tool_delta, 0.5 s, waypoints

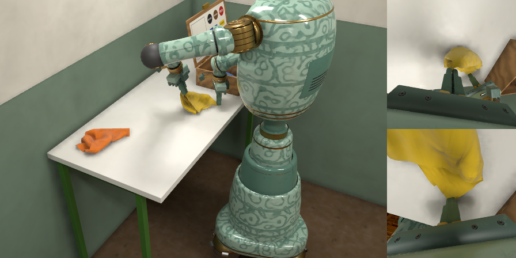R 120 1062 1753, 0 100 0, -13 0 99, 0. L -45 959 1682, 27 95 13, 52 -26 82, 2. Base. Camera 1075, 0 57 82, 100 0 0

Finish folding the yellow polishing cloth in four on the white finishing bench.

R499500504500499500501 L508496489505503500498 B500500500
